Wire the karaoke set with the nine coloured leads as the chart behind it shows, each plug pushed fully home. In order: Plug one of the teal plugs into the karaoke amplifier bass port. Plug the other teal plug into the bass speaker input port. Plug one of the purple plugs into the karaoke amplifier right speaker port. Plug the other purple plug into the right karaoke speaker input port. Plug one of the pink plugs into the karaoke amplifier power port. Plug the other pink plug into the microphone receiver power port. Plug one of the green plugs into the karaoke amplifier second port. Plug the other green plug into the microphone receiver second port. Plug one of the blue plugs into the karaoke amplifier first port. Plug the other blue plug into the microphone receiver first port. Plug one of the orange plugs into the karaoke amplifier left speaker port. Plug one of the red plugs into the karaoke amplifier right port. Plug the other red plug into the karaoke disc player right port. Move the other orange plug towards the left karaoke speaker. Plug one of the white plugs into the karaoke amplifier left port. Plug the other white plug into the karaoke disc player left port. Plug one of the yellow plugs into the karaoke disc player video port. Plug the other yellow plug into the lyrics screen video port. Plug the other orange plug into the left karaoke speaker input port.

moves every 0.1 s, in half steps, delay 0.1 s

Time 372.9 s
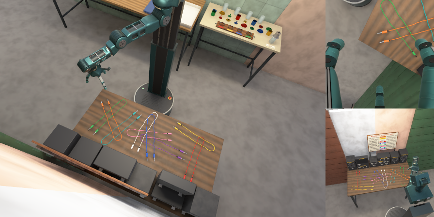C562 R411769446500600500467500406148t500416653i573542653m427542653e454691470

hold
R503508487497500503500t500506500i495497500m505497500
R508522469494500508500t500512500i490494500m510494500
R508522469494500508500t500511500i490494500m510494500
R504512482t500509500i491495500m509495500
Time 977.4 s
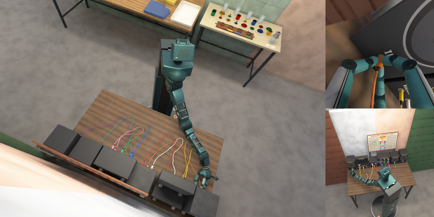C562 R605834266464529412414452520009t500487651i511507651m489506651e580805379

R502486506t500492502i507504502m492505502
R507478514t500494502m493504502
R515468529t500498500m497502500
R516454541t500498500i502501500m498501500
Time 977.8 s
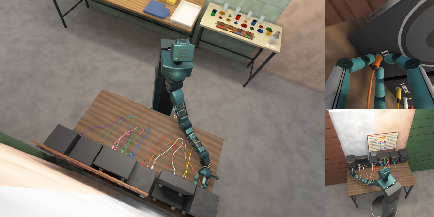C562 R605831267464529412414452520025t500479653i518510652m482510653e580806380

R511448559504504498500t500493500i507504500m494503500
R506448574510510495500t500488500i510506500m490506500
R492456578516516493500
R480464573523520491500m495503500
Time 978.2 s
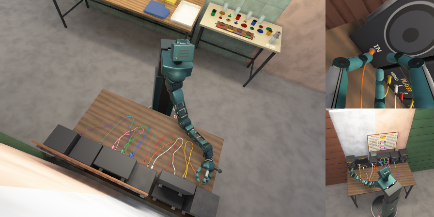C562 R608820282461535415414454520043t500469653i525515652m474515652e581812388

R475474561523520489500t500499500
R477480549519518489500
R482488535514514493500
R487492523510510495500
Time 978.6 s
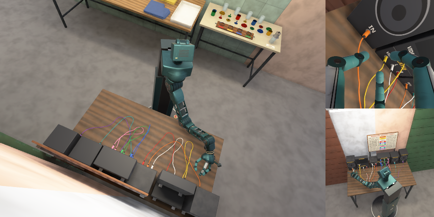C562 R603815294455548425413457524050t500467653i529516653m471516652e582813389

R491496512
hold
hold
hold
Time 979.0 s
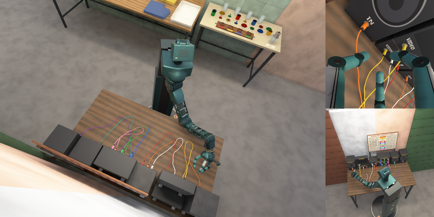C562 R601814297453553429413458526050t500467653i529517653m471516652e582812388

hold
R500502500
Re498492504
Re496484508
Re493480510
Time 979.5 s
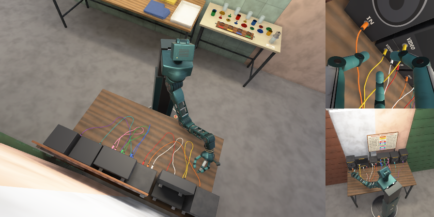C562 R601814297453553429413458526050t500467653i529517653m471516652e581810389

R500502500e493478510
Re493476512
Re491474512
Re493472512
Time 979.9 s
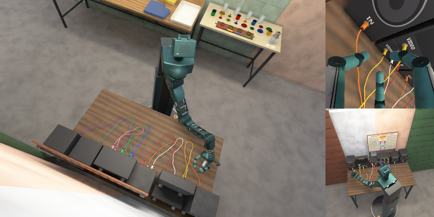C562 R601814297453553429413458526050t500467653i529517653m471516652e580807391

Re493472510
R500500502e493474510
Re496478508
R500498500e496482506
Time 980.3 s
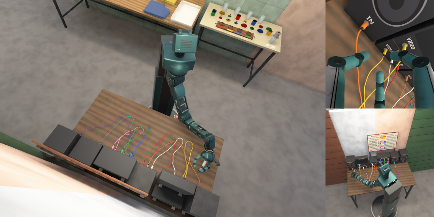C562 R601814297453553429413458526050t500467653i529517653m471516652e579801393

Re498488502
hold
hold
hold
hold
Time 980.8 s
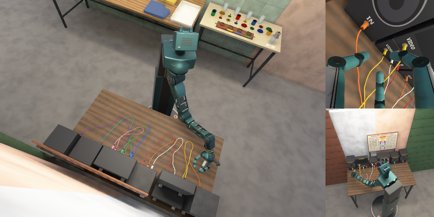C562 R601814297453553429413458526050t500467653i529517653m471516652e578798394

R486492505498508496500
R467484512494514492500
R449480519491520487500
R439478525487526485500
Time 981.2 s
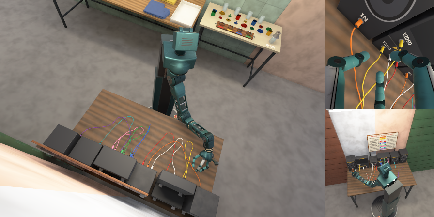C562 R597812299451553431413462533050t500467653i529517653m471516652e577799395

R434482527485530483500
R433486524485530485500
R435490525485528487500
R435494525485528487500
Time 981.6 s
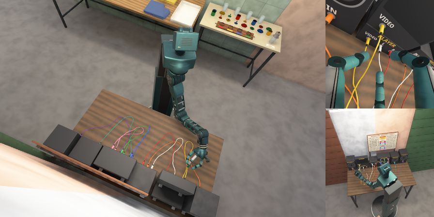C562 R582808304443552437419477554050t500467653i529517653m471516652e571804400

R433500524483530489500
R435502525483530489500
R443506523484526491500
R451508519486520493500
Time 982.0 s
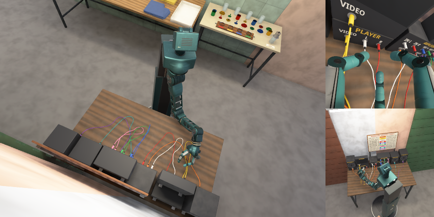C562 R566809310434550444432494573050t500467653i529517653m471516652e565809408

R463508514488516495500
R475506509492512498500
R488504505496506500500
hold
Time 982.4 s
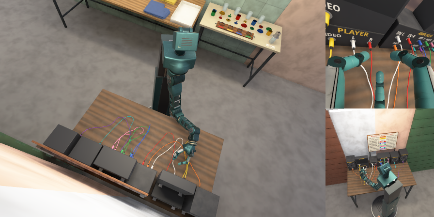C562 R561810313431549447439500579050t500467653i529517653m471516652e562810410

hold
hold
R503478510t500495500i505503500m495503500
R509454525t500489500i510505500m490506500
R520436543t500485500i513508500m487508500
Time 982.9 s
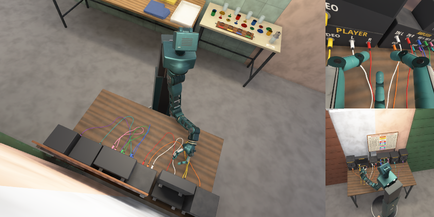C562 R561808314431549447439500579052t500466653i530517653m470517653e562810411

R525428559t500485500i513508500m487508500
R525434559
R523444553
R518458541
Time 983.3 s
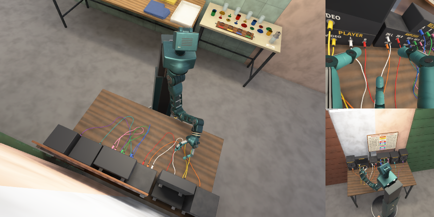C562 R565794325431549446438501579086t500448653i544525653m456525653e566809411

R510472529
R505484514
hold
hold
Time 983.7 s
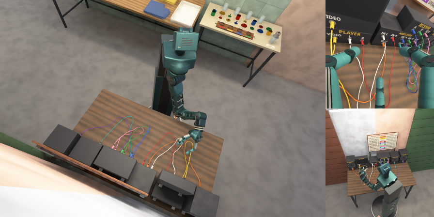C562 R568788331431549446439500579089t500447653i546526653m454526653e569809411

hold
hold
hold
hold
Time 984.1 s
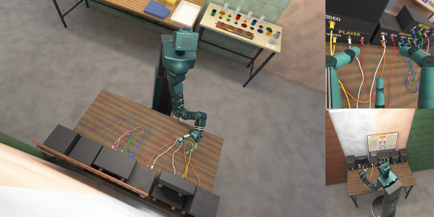C562 R568788331431549447439500579089t500447653i546526653m454526653e569809411

hold
hold
hold
hold
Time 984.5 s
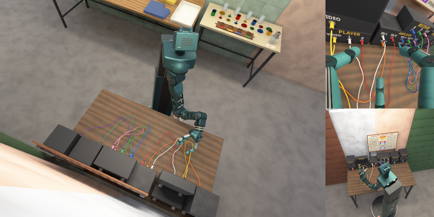C562 R568788331431549447439500579089t500447653i546526653m454526653e569809411

done
